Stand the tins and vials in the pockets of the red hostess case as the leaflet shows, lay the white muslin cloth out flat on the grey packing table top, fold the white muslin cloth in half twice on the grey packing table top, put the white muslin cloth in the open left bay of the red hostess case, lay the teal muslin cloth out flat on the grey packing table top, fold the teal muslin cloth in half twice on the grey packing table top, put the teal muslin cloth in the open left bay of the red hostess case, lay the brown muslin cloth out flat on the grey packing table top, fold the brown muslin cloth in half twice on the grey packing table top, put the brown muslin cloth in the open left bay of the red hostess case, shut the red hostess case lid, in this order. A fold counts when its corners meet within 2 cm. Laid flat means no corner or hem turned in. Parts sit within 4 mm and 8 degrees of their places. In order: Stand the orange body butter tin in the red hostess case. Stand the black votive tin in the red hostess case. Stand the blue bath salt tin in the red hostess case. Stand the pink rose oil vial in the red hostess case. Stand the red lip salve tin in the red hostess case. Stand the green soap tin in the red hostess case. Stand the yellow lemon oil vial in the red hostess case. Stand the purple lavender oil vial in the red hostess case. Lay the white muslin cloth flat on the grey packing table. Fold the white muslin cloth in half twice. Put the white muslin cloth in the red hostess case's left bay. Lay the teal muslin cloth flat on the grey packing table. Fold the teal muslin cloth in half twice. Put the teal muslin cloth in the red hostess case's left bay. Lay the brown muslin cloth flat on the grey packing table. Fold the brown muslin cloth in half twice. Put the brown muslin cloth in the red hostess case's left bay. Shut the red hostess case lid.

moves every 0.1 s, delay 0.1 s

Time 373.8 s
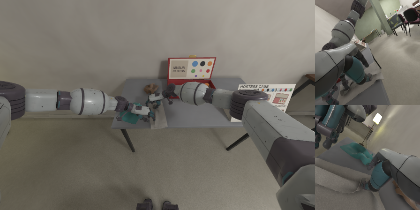C548 R494677406475597504404474514031t521523653i522594655m509554593e602585329 L493667363543590499410543504015t522467653i523417655m509445593e374563315 E500548

Rt500503500i500495500
Rt500503500i501495500
Rt500504500i501495500
Rt500504500i501495500
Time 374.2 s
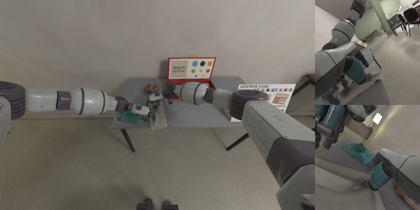C548 R494677406475597504404474514024t521527653i522588655m509554593e602585329 L493667363543590499410543504015t522467653i523417655m509445593e374563315 E500548

Rt500504500i500495500
Rt500504500i500495500
Rt500504500i500495500
Rt500504500i501495500
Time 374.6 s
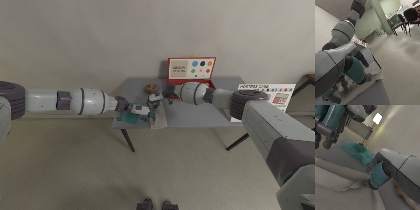C548 R494677406475597504404474514017t521531653i523582655m509554593e602585329 L493667363543590499410543504015t522467653i523417655m509445593e374563315 E500548

Rt500504500i501495500
Rt500504500i501495500
Rt500505500i500495500
Rt500505500i500495500
